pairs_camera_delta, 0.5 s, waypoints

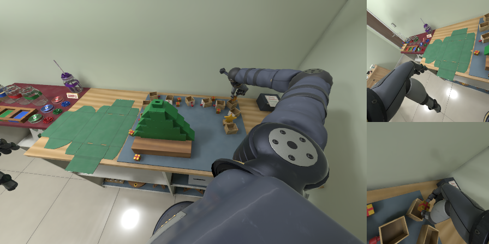R 347 -172 825, 0 64 77, 83 -43 35, 11, tips 15 28 124, 15 65 125, 6 44 65, -10 42 58, -22 41 52. L -407 101 287, 0 64 77, 67 57 -48, 96, tips 15 12 123, 21 -106 124, 4 -106 125, -13 -107 122, -28 -104 102. Base. Head -42 50. Camera 616, 0 -64 -77

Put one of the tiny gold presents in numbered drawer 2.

R: position x=+0 y=+11 z=+13 rotation rx=+0.0 ry=+2.5 rz=+3.6 grip=-11 thumb thumb_x=+3 thumb_y=+19 thumb_z=-6 index index_x=+3 index_y=-18 index_z=-6 middle middle_x=+0 middle_y=+0 middle_z=-1 ring ring_x=+0 ring_y=+0 ring_z=+0 little little_x=+0 little_y=+0 little_z=-1 | L: position x=+0 y=+0 z=+0 | base forward=+0 left=+0 turn_left=+0.0
